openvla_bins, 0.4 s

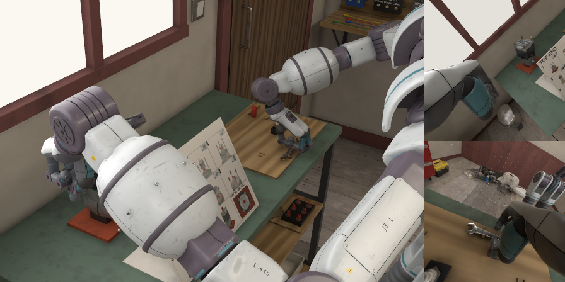R 287 30 1959, 2 78 63, 81 36 -46, 12, tips 24 35 133, 26 81 135, 8 55 92. L -265 103 1055, -3 86 51, 67 40 -63, 0, tips 29 -55 100, 26 -61 154, 8 -55 93. Base. Camera 1038, 3 -86 -51

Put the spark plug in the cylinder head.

128 118 122 128 128 128 25 128 128 128 128 128 128 128 128 129 128 128 128 128 128 128 0 128 128 128 128 128 128 128 128 128 128 128 128
